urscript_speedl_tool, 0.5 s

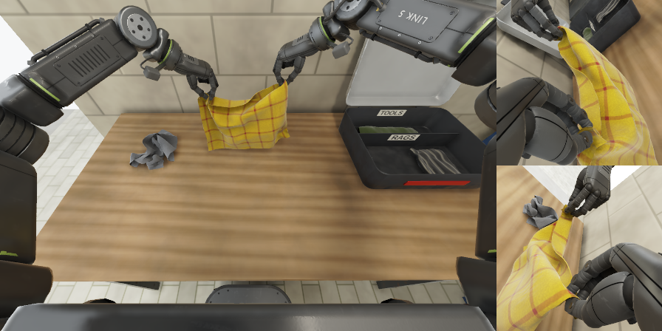R 101 253 487, -5 99 14, -96 -8 26, 0, tips 13 36 103, 20 49 105, 6 48 105, -9 36 47, -18 35 43. L -117 288 474, 7 99 14, -96 10 -27, 0, tips 14 -37 102, 20 -48 104, 4 -46 103, -9 -36 47, -18 -35 43. Base. Head 0 52. Camera 550, 0 79 61, 100 0 0

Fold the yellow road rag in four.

speedl(in_tool([0.008, 0.000, -0.056, -0.05, -0.07, 0.00]), a=5) # right
rq_move(255) # right
set_thumb([0.000, 0.000, 0.000]) # right
set_index([0.000, 0.000, 0.000]) # right
set_middle([0.000, 0.000, 0.000]) # right
set_ring([0.000, 0.000, 0.000]) # right
set_little([0.000, 0.000, 0.000]) # right
speedl(in_tool([-0.018, -0.005, -0.100, 0.00, -0.07, 0.01]), a=5) # left
rq_move(255) # left
set_thumb([0.000, 0.000, 0.000]) # left
set_index([0.000, 0.000, 0.000]) # left
set_middle([0.000, 0.000, 0.000]) # left
set_ring([0.000, 0.000, 0.000]) # left
set_little([0.000, 0.000, 0.000]) # left
set_base([0.000, 0.000, 0.000])
set_head([0.00, 0.00])
